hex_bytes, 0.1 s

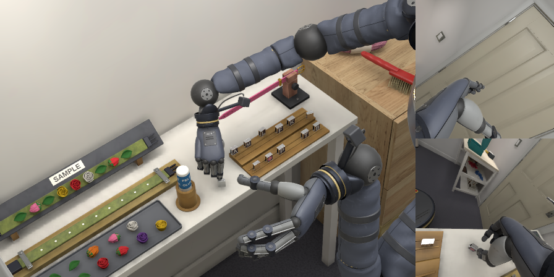R -100 1425 1215, 0 100 0, 5 0 -100, 8, tips 15 31 124, 16 63 125, 6 44 74, -10 40 66, -21 39 60. L -21 876 664, -100 -8 3, 3 -6 100, 96, tips 15 12 123, 21 -106 124, 4 -106 125, -13 -107 122, -28 -104 102. Base. Camera 1486, -7 73 68, 100 9 0

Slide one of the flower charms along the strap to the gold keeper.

8117FF833800800800EAE800800800800800800800800800800800800800800800800800800800800800000800800800800800800800800800800800800800800800800800800
